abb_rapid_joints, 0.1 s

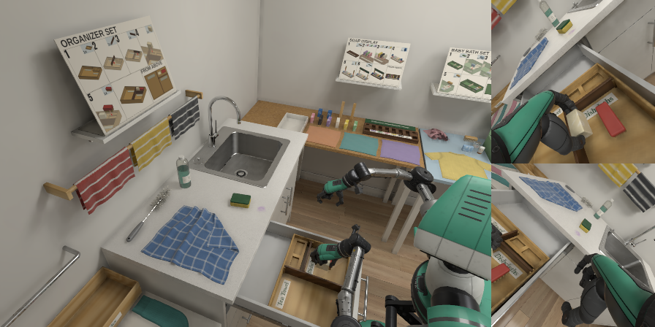R joints 110 80 -77 120 -97 74 -149, 505 -281 226, 0 1 -100, 98 19 0, 39, tips 15 9 116, 15 84 117, 6 43 74, -10 40 66, -22 39 59. L joints 89 19 -80 115 42 -100 87, 465 -52 101, 0 0 -100, -100 0 0, 46, tips 15 -16 125, 24 -76 125, 6 -76 126, -10 -43 56, -22 -42 51. Torso joints 166. Base. Camera 486 764 1164, 31 -74 -59, -92 -40 1
T_ROB_R: MoveAbsJ [109.8,80.2,-77.0,120.0,-97.1,73.8,-149.1], vmax, fine, tool0;
T_ROB_R: g_MoveTo 39.5;
T_ROB_R: Set_thumb [14.9,9.4,115.7];
T_ROB_R: Set_index [15.4,84.2,116.7];
T_ROB_R: Set_middle [6.3,43.5,73.8];
T_ROB_R: Set_ring [-9.7,40.3,66.1];
T_ROB_R: Set_little [-21.7,38.9,59.1];
T_ROB_L: MoveAbsJ [89.2,19.0,-80.4,114.8,42.5,-100.3,86.9], vmax, fine, tool0;
T_ROB_L: g_MoveTo 45.6;
T_ROB_L: Set_thumb [14.8,-15.6,124.6];
T_ROB_L: Set_index [23.8,-76.0,125.3];
T_ROB_L: Set_middle [6.3,-76.3,125.7];
T_ROB_L: Set_ring [-10.5,-42.5,56.1];
T_ROB_L: Set_little [-22.1,-42.2,50.6];
Set_torso [166.3];
Set_base [0.0,0.0,0.0];

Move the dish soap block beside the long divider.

T_ROB_R: g_MoveTo 40.0;
T_ROB_R: Set_thumb [15.6,8.7,115.8];
T_ROB_R: Set_index [15.7,83.3,116.3];
T_ROB_R: Set_middle [6.3,43.8,73.1];
T_ROB_R: Set_ring [-9.8,40.2,65.5];
T_ROB_R: Set_little [-21.5,38.9,59.1];
T_ROB_L: MoveAbsJ [89.7,21.7,-79.3,114.5,44.2,-93.8,78.0], vmax, fine, tool0;
T_ROB_L: g_MoveTo 31.1;
T_ROB_L: Set_thumb [15.3,-28.0,123.2];
T_ROB_L: Set_index [22.8,-69.9,124.5];
T_ROB_L: Set_middle [6.1,-70.2,124.4];
T_ROB_L: Set_ring [-10.2,-42.4,56.3];
T_ROB_L: Set_little [-21.7,-42.2,50.5];
Set_base [-0.1,0.0,0.0];
